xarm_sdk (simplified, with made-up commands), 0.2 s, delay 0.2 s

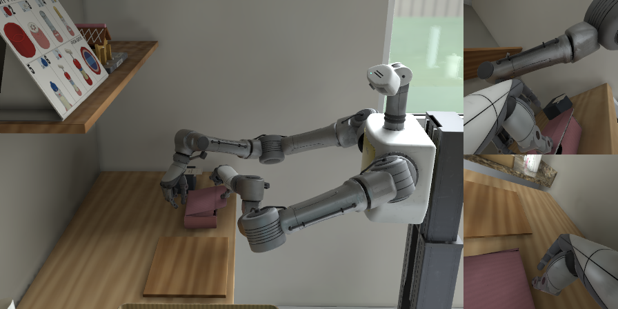R 770 -87 906, -17 -2 -98, 64 76 -13, 7, tips 16 34 135, 16 68 135, 7 47 80, -11 43 71. L 628 -135 959, 45 -50 -74, -50 55 -67, 45, tips 12 -9 134, 16 -94 135, 7 -47 80, -10 -44 71. Base. Camera 401 1596 1784, 10 -92 -37, -99 -10 -1
right.set_servo_cartesian([770.2, -87.3, 905.8, -172.5, -6.9, 138.9])
right.set_gripper_position(59)
right.move_thumb(15.8, 34.0, 134.6)
right.move_index(16.5, 67.5, 135.3)
right.move_middle(7.2, 47.3, 80.0)
right.move_ring(-10.7, 43.4, 70.8)
left.set_servo_cartesian([628.3, -135.2, 959.2, -137.9, -0.2, -138.1])
left.set_gripper_position(368)
left.move_thumb(11.8, -9.2, 133.7)
left.move_index(15.8, -93.8, 135.3)
left.move_middle(6.9, -46.8, 80.2)
left.move_ring(-10.5, -43.7, 71.1)
base.move(0.0, 0.0, 0.0)

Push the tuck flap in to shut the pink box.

right.set_servo_cartesian([763.3, -85.4, 902.3, -172.6, -7.1, 138.9])
right.set_gripper_position(60)
right.move_thumb(16.0, 33.8, 134.7)
right.move_index(15.9, 67.3, 135.2)
right.move_middle(7.1, 47.4, 79.6)
right.move_ring(-10.7, 43.4, 70.3)
left.set_servo_cartesian([624.2, -136.3, 929.9, -138.1, -0.2, -138.1])
left.set_gripper_position(391)
left.move_thumb(10.9, -6.6, 134.7)
left.move_index(15.9, -93.9, 135.3)
left.move_middle(6.9, -46.8, 80.0)
left.move_ring(-10.5, -43.8, 70.6)
base.move(0.1, -0.2, 0.0)
